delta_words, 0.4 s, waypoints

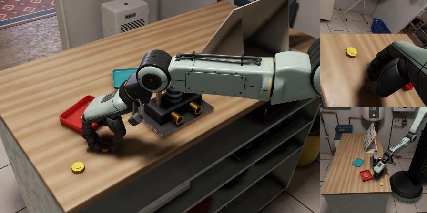R -124 609 615, 0 100 0, -96 0 28, 21, tips 19 36 148, 31 75 150, 8 76 149, -13 49 73. Camera 628, 1 62 79, 100 -2 0

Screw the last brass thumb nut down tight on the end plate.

R right 3 up 22 away 3 ccw 2 close 15t501514496i498492497m500493497r500502496
